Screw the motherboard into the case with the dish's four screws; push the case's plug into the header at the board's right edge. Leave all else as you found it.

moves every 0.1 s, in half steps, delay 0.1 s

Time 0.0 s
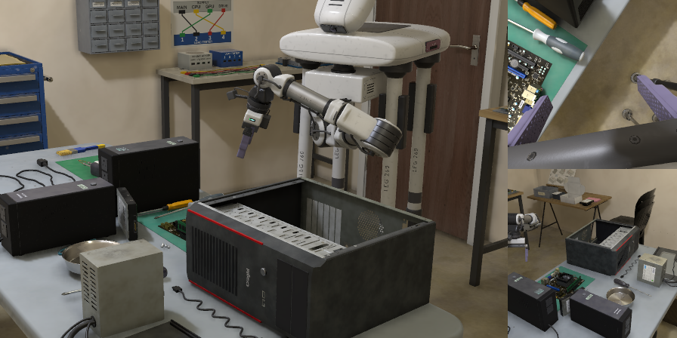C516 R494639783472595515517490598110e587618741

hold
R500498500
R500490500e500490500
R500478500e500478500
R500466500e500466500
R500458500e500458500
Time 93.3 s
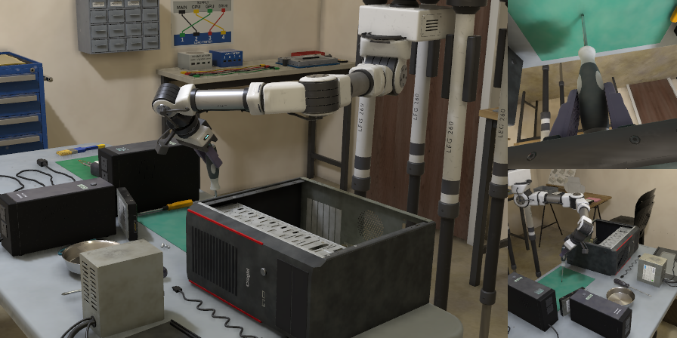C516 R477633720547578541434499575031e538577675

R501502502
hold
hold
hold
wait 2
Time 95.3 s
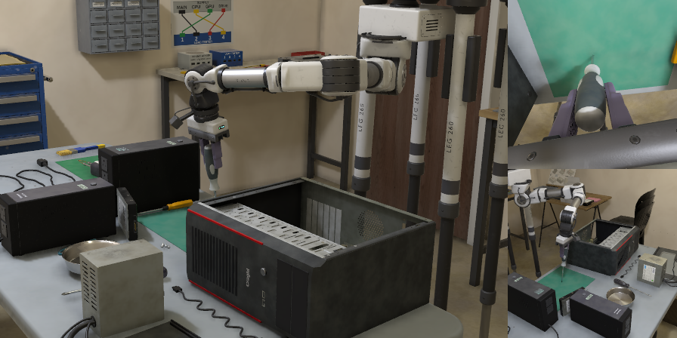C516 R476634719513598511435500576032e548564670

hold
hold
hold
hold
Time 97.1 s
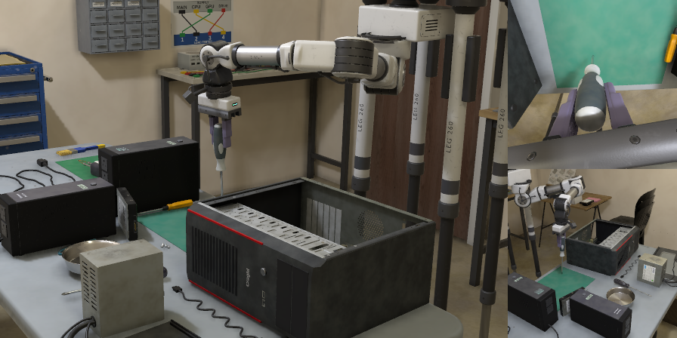C516 R483616718505600506425500567031e558552669

R550400459496458498500
R550398459496458498500e570462494
R550396459496456498500e562482492
R551400457498454497500
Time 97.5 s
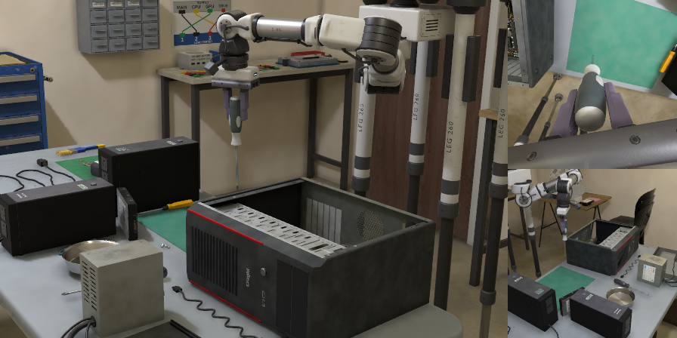C516 R491598711505600505411502545031e569544668

R557408451496450498500
R565420444496442498500
R576444435496434500500e597482504
R583468427497426499500e600508498
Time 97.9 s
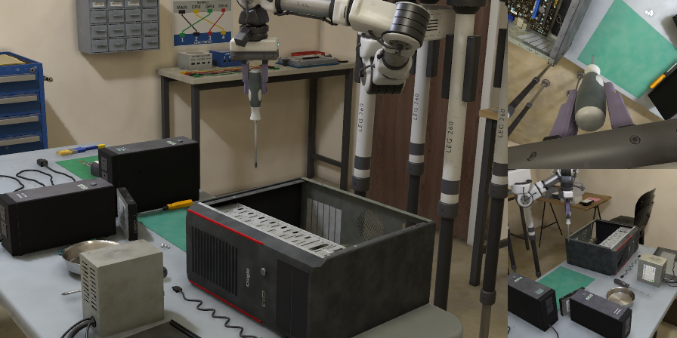C516 R503581700504600504401504509031e584537669

R588490421496422498500e606512504
R587498419496420498500
R589500418496420498500
R587500419497420499500
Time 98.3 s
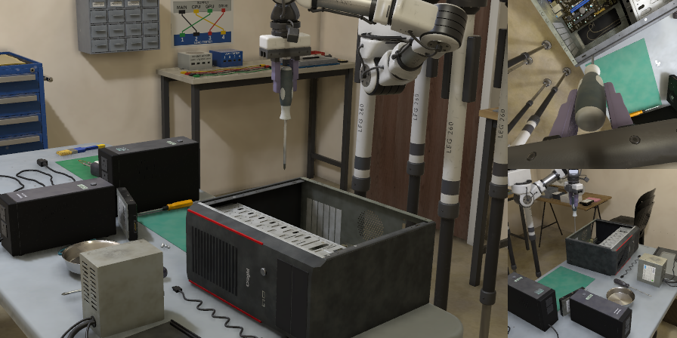C516 R523578683502600503413504451031e610537672

R586504418497420499500e594498536
R582510422496424500500e583514528
R565532437497440499500e564522519
R544554456497458499500e545524511
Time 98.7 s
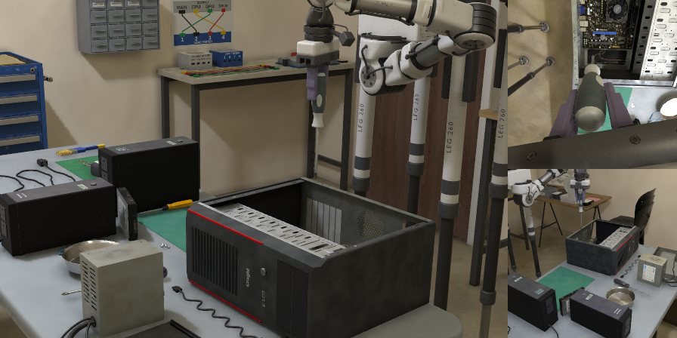C516 R539581668500600502448502414031e627538678

R524572477500478500500
R508574491
R501574497
R499574498
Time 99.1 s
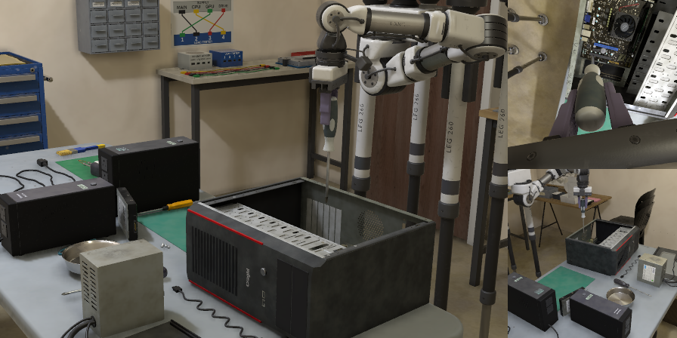C516 R542593665500600502457502410031e631543678

R500574500
R500574500
R498572501e499538487
R497572502
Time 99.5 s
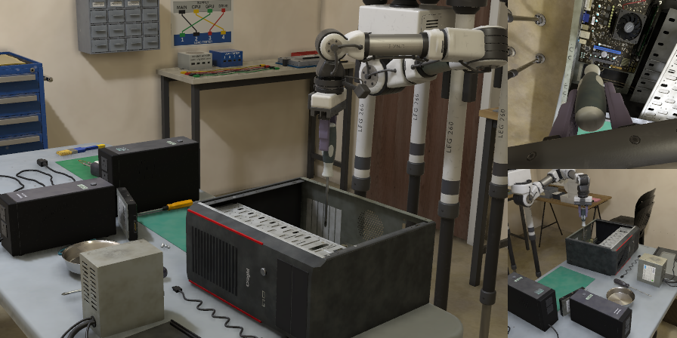C516 R542609665500600502457502410031e632548676

R497566502
R498554501
R498530501
hold
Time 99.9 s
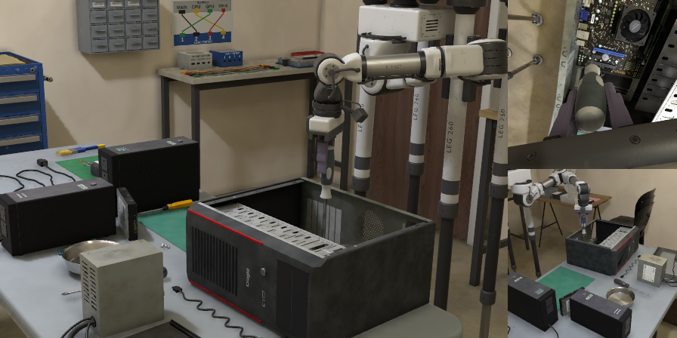C516 R541621665500600502456502410031e632555674

hold
hold
R502510496
R505520493
R503520494
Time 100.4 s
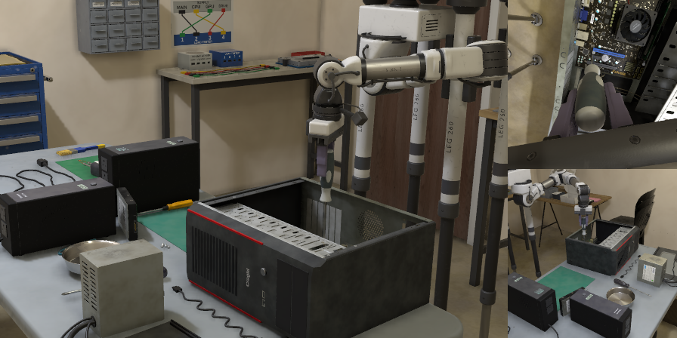C516 R542623665500600502456502410031e632557673

R501512497
R500510500
R500510500500508500500
R503508501500548500500
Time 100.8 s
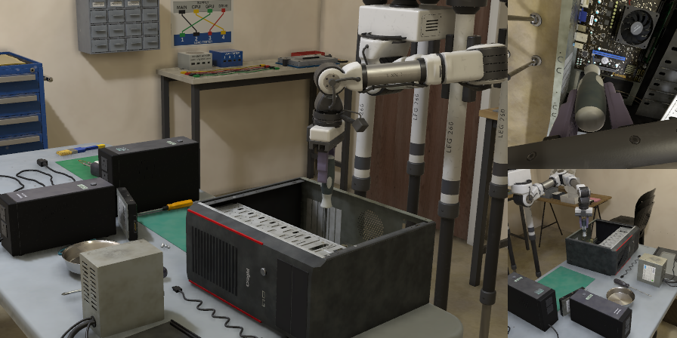C516 R542626664500600502455502411031e632558673

R504506502500592500500
R504506502500620500500
R505506501500628500500
R505506501500630500500
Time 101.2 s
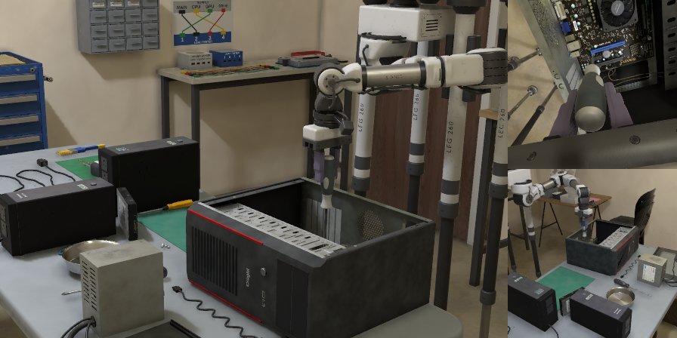C516 R542626665501600502408502462031e632561673

R504506500498628501500
R503506498498628501500
R505506497500628500500
R505506497500628500500e507526500
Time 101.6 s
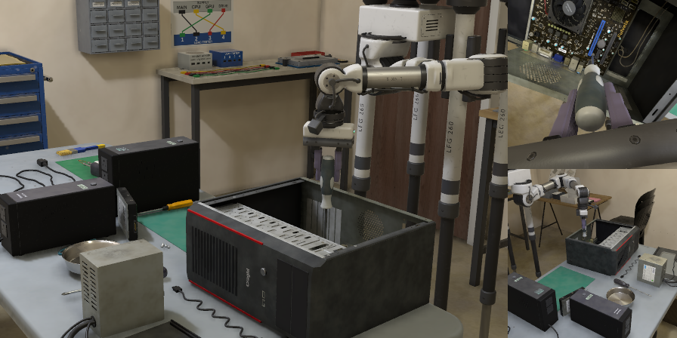C516 R543626665502600500411502546031e633564673

R504506495500628500500
R504506495500630500500
R501506495500630500500
R501506495498628501500
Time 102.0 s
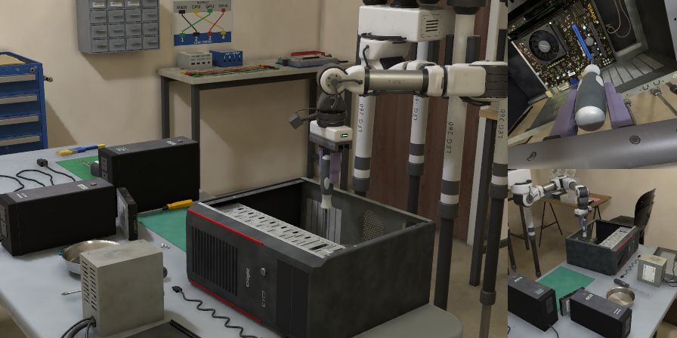C516 R544626664501600499468501595031e634567673

R500504496500620500500
R500504496500580500500
R499504498500536500500
hold
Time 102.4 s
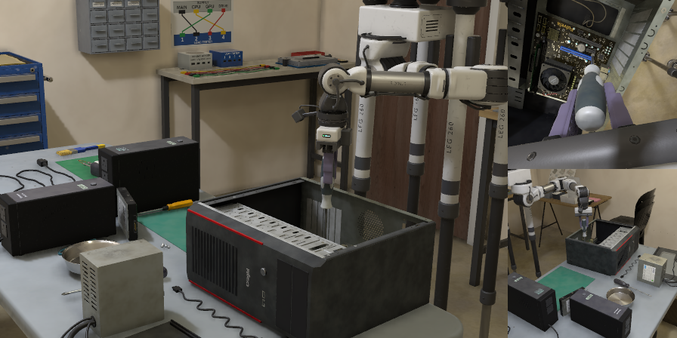C516 R544626663500600499535501594031e634569673

hold
R499504498500544500500
R500504496500590500500
R498504497500616500500
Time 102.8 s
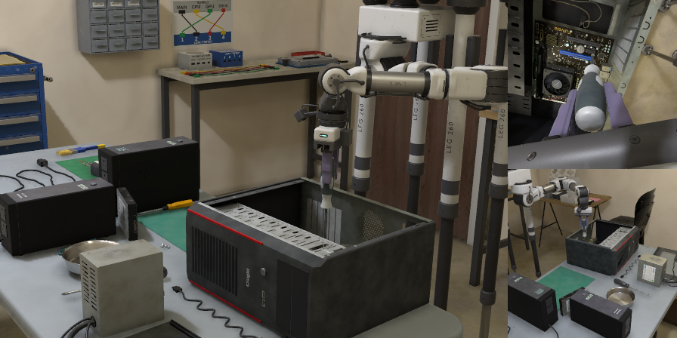C516 R544626663499600499560501580031e635570673

R498504497498618501500
R496504498497618499500
R496504498499620498500
R495504499499620498500
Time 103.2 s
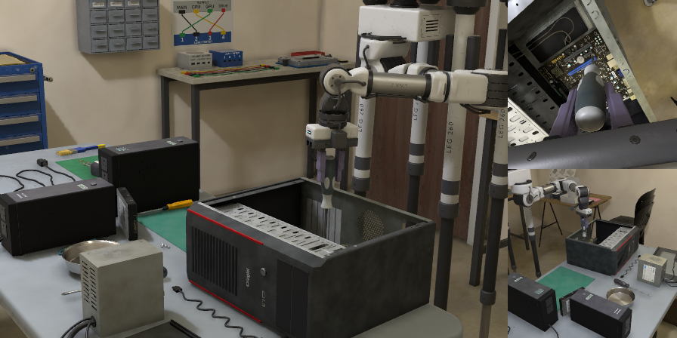C516 R543626663498600499599502513031e635572673

R495504499500620500500
R496504500500618500500
R497504502500618500500
R496504505498618501500
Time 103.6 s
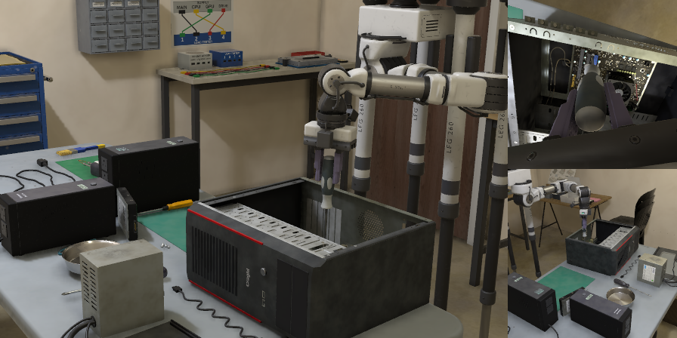C516 R542626663498600501584502445031e634574672

R498504504500612500500
R497504502500576500500
hold
R500504500
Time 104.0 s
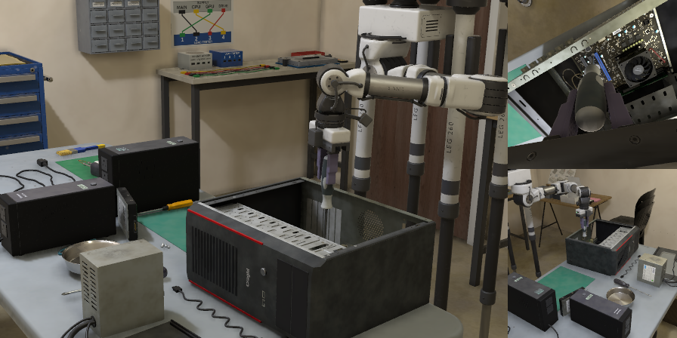C516 R542626663499600502535502406031e633575671

hold
hold
R500498500
R500492500500492500500
R500488500500452500500
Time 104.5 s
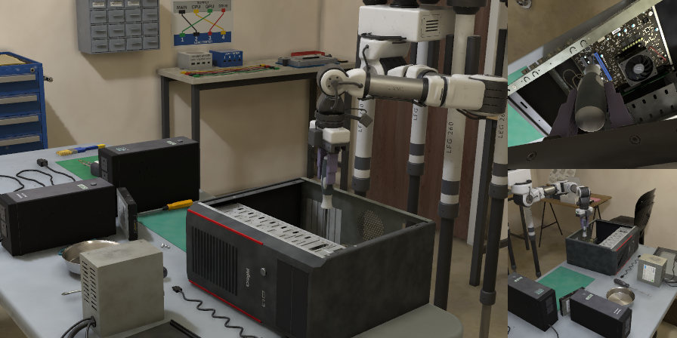C516 R542626663498600502535502406031e633575672

R501486497500408500500e501486502
R502490496500380500500e504490502
R502496496500374500500
R503498498500372500500
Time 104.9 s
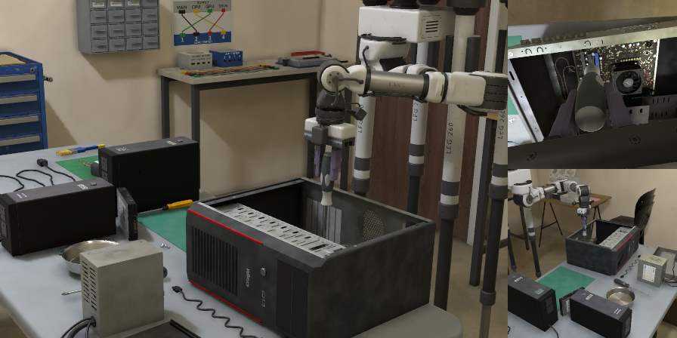C516 R542624663498600500583502445031e634572672

R504500500500374500500
R505498501501374502500
R504500502501374502500
R504500502503372501500e501490502
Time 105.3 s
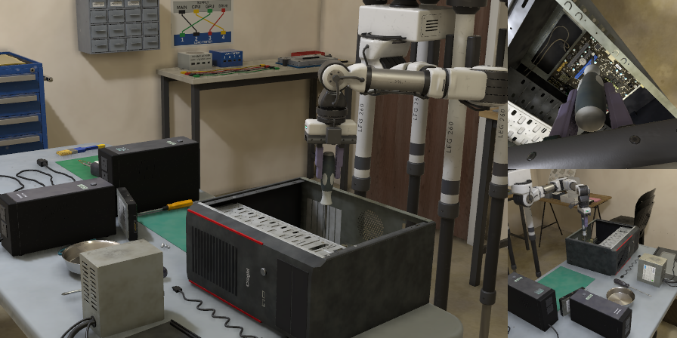C516 R543624663498600499598502517031e634569673

R502500503502372499500
R502498503500372500500
R501498506500374500500
R501498506500374500500
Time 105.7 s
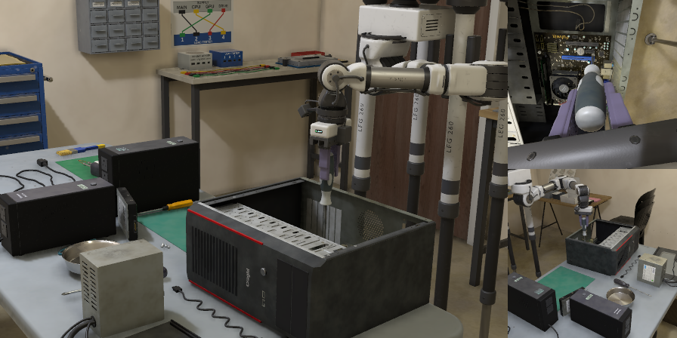C516 R544623663500600498540502592031e634565673

R500500504500372500500e496484500
R499500505500372500500
R496500505500372500500
R496498505500374500500
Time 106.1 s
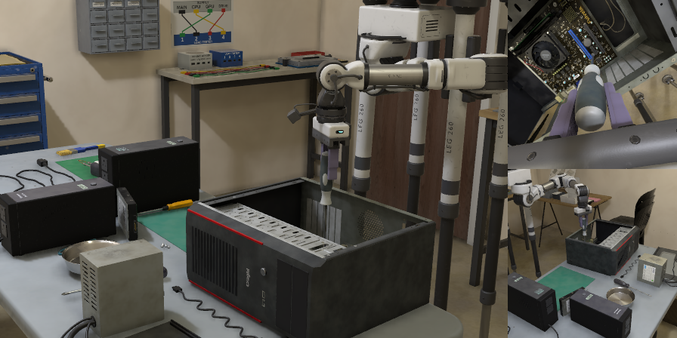C516 R543623665502600499456502590031e633561673

R495498503500372500500e493480500
R497498502500372500500
R494500501500372500500
R496500500500374500500
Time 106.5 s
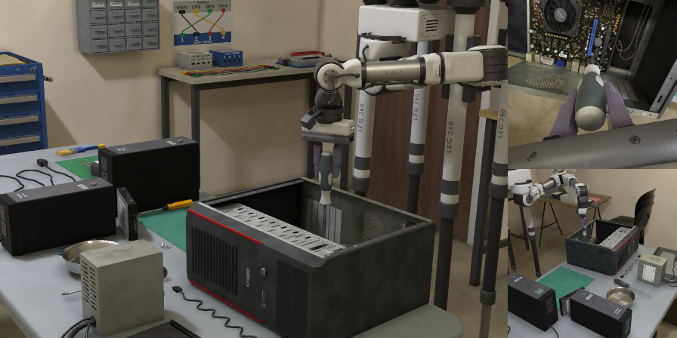C516 R543623665502600500406502534031e632558673

R494498501500374500500e498476504
R495498499500372500500
R495498499500372500500
R496498498500372500500
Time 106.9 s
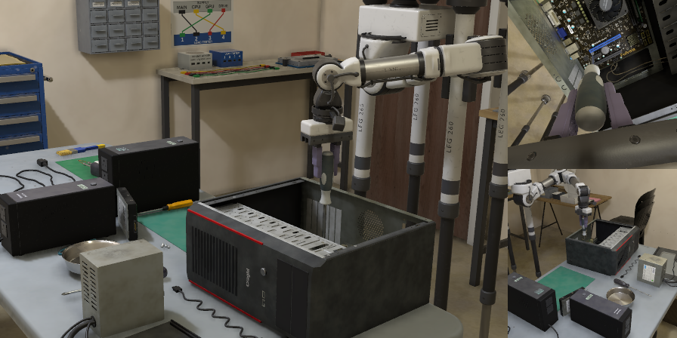C516 R542623665501600502413502450031e631553674

R496498498500382500500e498474508
R499500498500422500500
R499500498500466500500
hold
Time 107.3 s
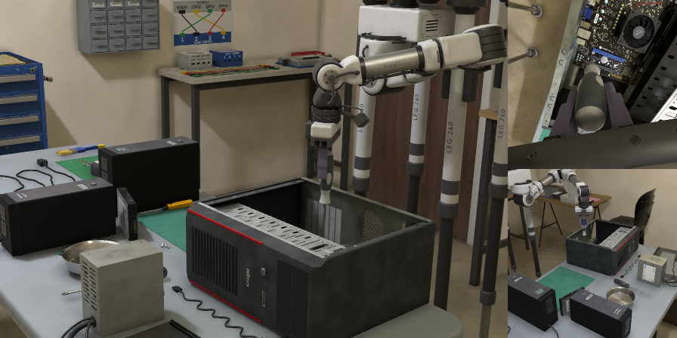C516 R541623665500600502474502404031e630547675

hold
hold
R503504498
R507508496
R505510497
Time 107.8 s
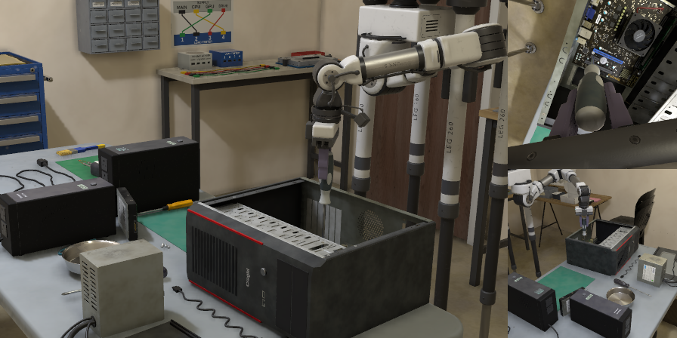C516 R541623664500600502475502403031e630547675

R502510499
R500510500
R501512502497508499500
R502508503498548501500
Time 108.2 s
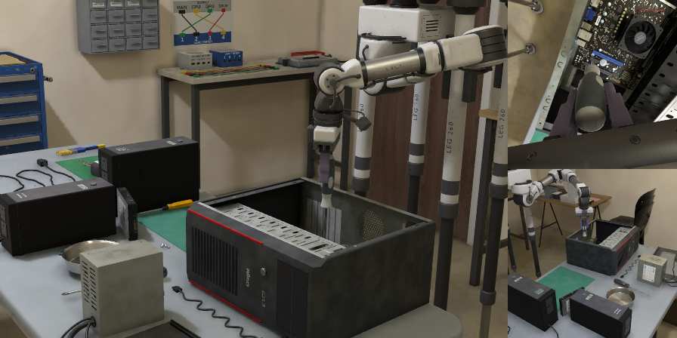C516 R542626664500600502474502403031e630548675

R502506503500592500500
R504508502500620500500
R504508502500626500500
R505508501500628500500
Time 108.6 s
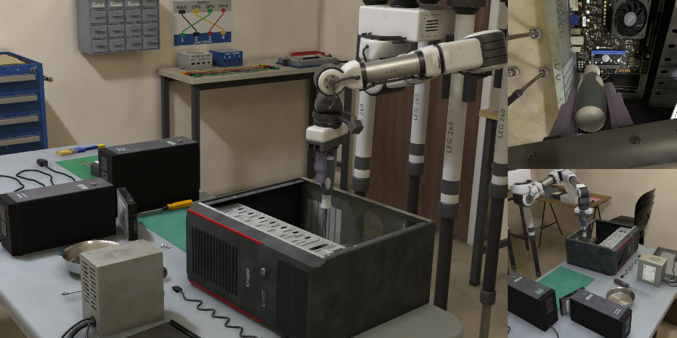C516 R542626665501600501423501436031e631552674

R505506501500628500500
R506506499500628500500
R506506499500628500500
R505506497500628500500
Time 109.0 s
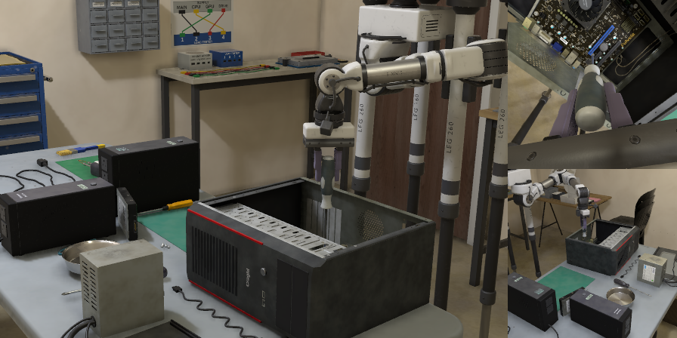C516 R543626665501600501401501517031e632557674

R505506497498628501500
R505506497498628501500
R504506495500628500500
R501506495500628500500
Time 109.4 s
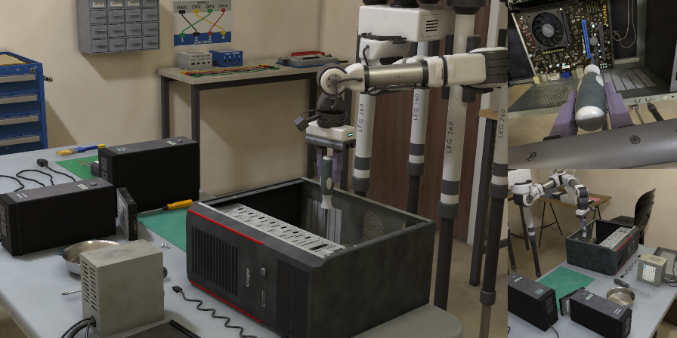C516 R544626665501600499449501586031e634561674

R500506493500628500500
R500506496500628500500
R500506496500628500500
R498506497500628500500
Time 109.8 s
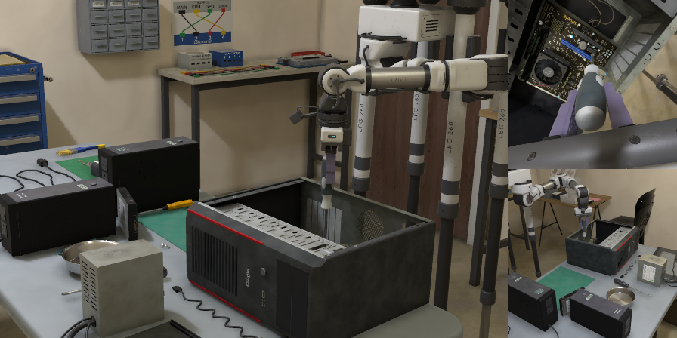C516 R544626664500600499523501597031e635564674

R497506495500628500500
R495506496500628500500
R496506498500628500500
R495506499500628500500
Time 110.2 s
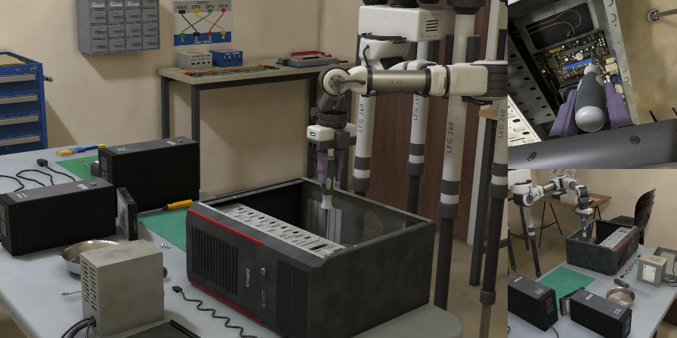C516 R544626663499600499589502546031e635567673

R495506499500628500500
R496506500500628500500
R497506502500628500500
R497506502499628498500
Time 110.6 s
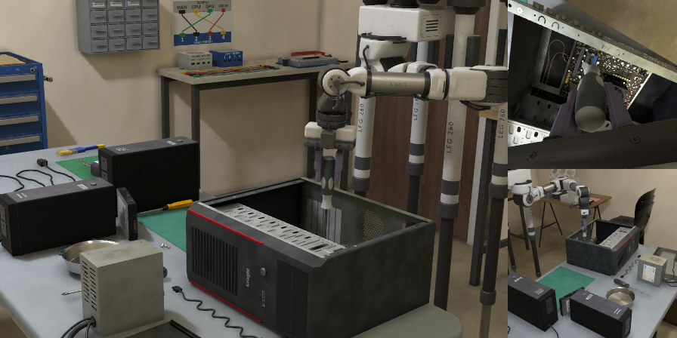C516 R543626663498600500592502462031e634570673

R498504504499620498500
R499498503499580498500
R500492500499528498500
R499488498500460500500
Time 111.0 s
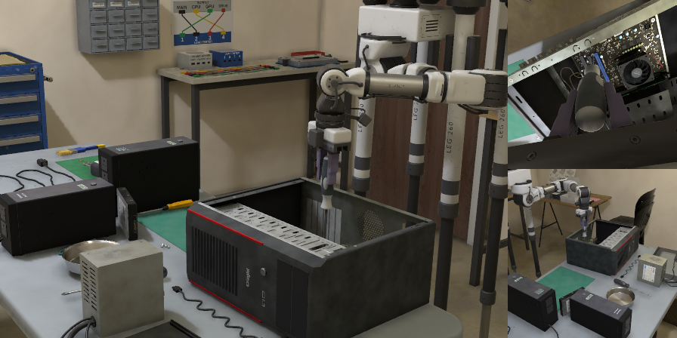C516 R542626663499600501541502409031e633572672

R501486497500406500500
R503492498501378502500e505490504
R503496498503374501500
R503500498501374502500
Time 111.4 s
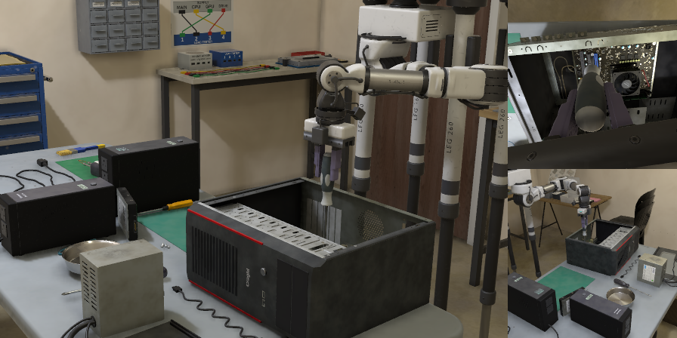C516 R542624663498600500585502448031e634569672

R504498500500374500500
R505498501500374500500
R504498502502372499500
R504500502502372499500
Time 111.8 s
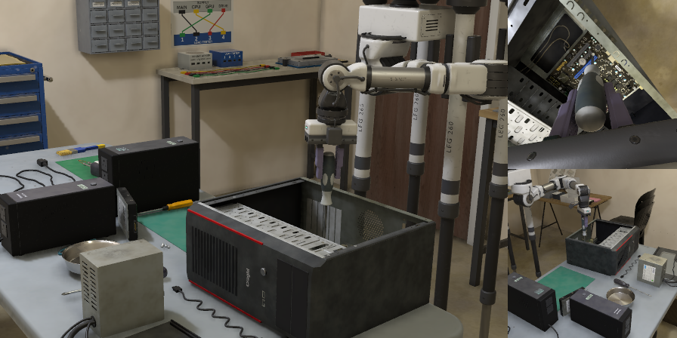C516 R543624663499600499595502531031e634564673

R502500503500372500500e499482503
R502500503500374500500
R500498504501374502500
R500498504501372502500
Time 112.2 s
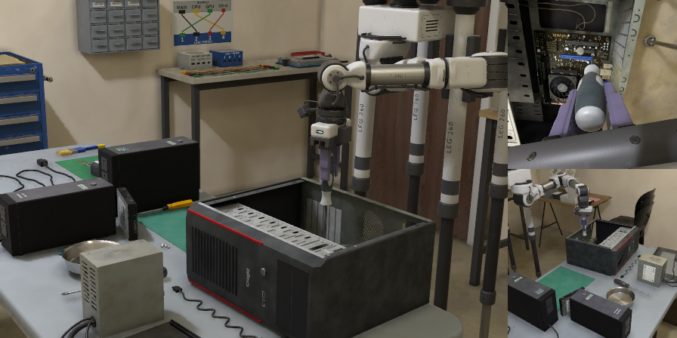C516 R544624663500600499537501593031e634560674

R499500505500372500500
R499500505500372500500e494478501
R496498505500374500500
R496498505500374500500
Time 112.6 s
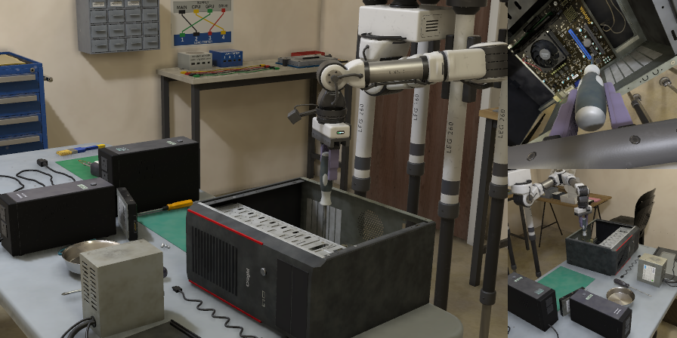C516 R543624664501600499463501593031e633556674

R496498505500372500500
R495500503500372500500
R497500502500372500500e489472504
R496498500500372500500
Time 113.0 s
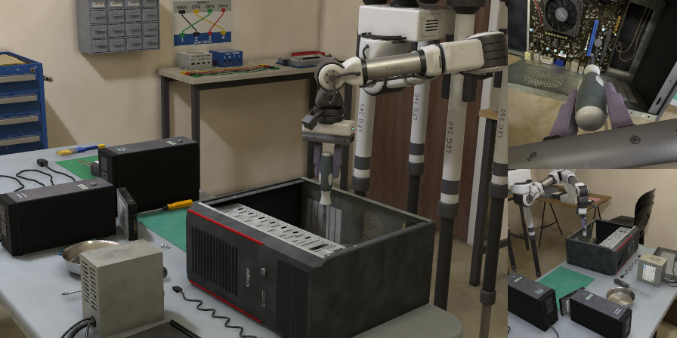C516 R542624665501600500402501521031e631549675

R495498499500372500500e497496499
R495498499500374500500e500510496
R495500499501374502500
R495500496500372500500
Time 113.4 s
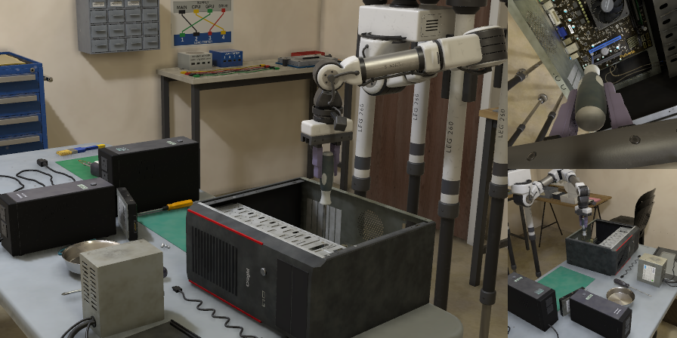C516 R542623665501600501421501438031e630548675

R498498497500380500500e493470508
R499498498500422500500
R500500500500466500500
hold
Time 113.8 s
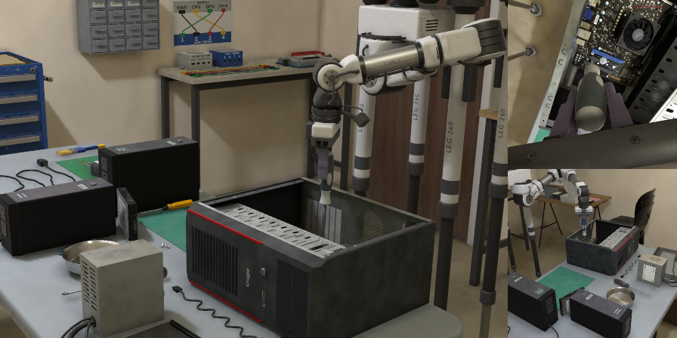C516 R541623664500600501475501403031e629544676

hold
hold
R503504498
R505508497
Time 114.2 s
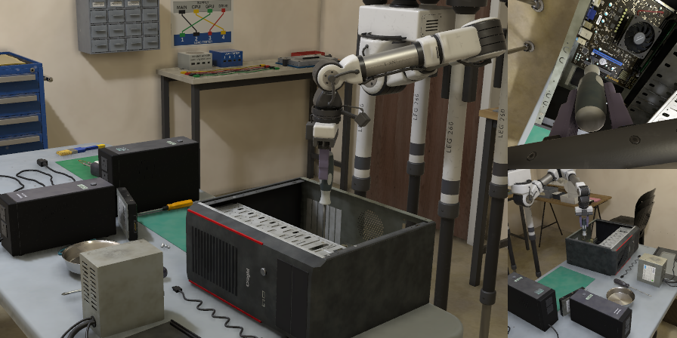C516 R541624664500600501478501402031e629544676

R505510497
R502510499
R500510500
R500510500500508500500
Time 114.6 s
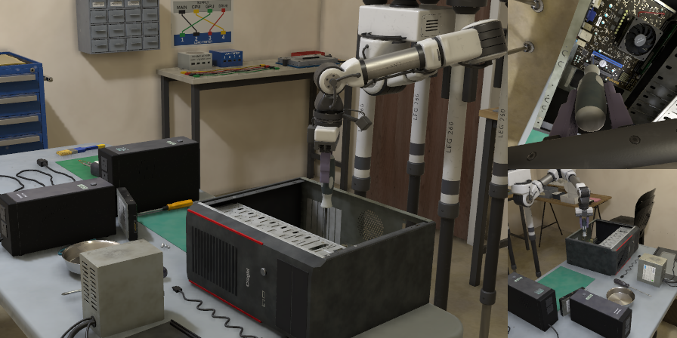C516 R542626664500600501478501402031e630545676

R501508502500548500500
R502506503500594500500
R505508504500622500500
R504508502500628500500
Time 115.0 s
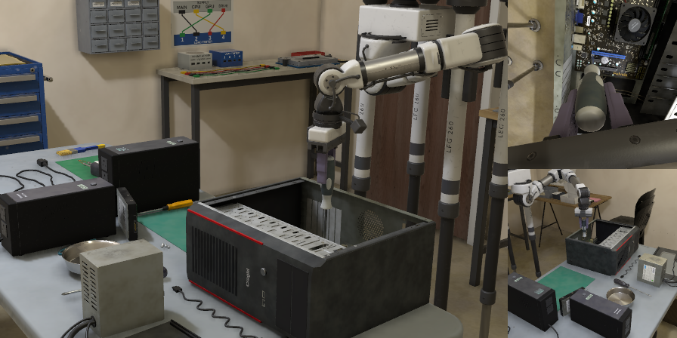C516 R542626665500600501432501426031e630549675

R505508501500628500500
R505506501500628500500
R507506500500628500500
R506506499500628500500
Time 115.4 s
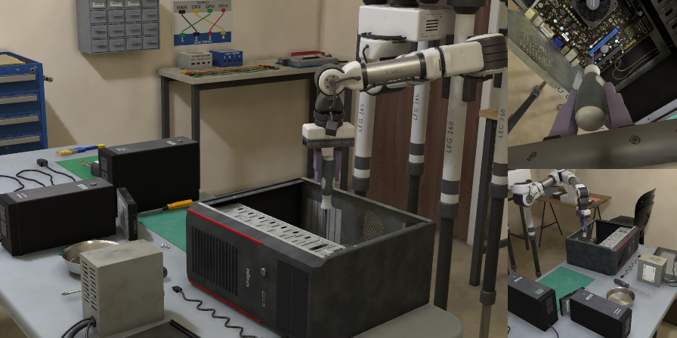C516 R543626665501600501400501504031e632554674

R506506499500628500500
R505506497500628500500
R504506495500630500500
R504506495500630500500
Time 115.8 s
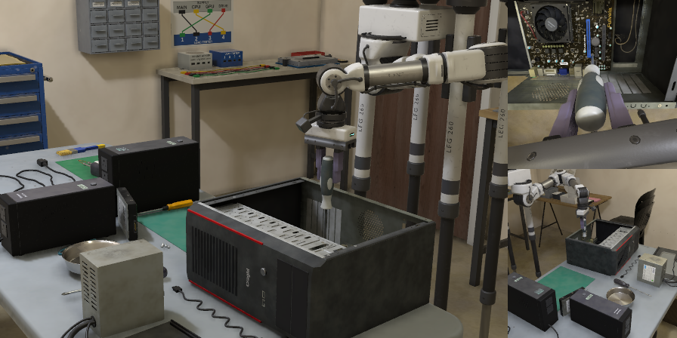C516 R544626665501600500439501579031e633558674

R502506496498628501500
R501506495498628501500
R499506494500628500500
R499506494500628500500
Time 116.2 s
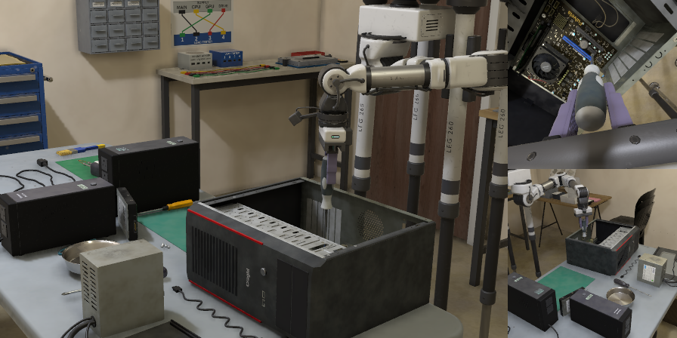C516 R544626664500600499521501598031e635562674

R497506495500628500500
R498506497500630500500
R498506497500630500500
R496506498500628500500
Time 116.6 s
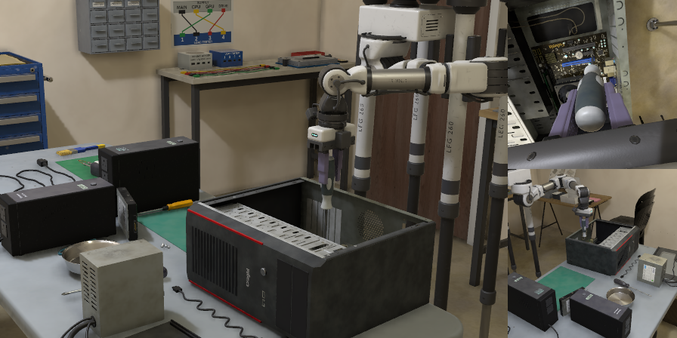C516 R544626663499600499583501556031e635565673

R496506498500628500500
R495506499499628498500
R496506500499630498500
R494506501499630498500
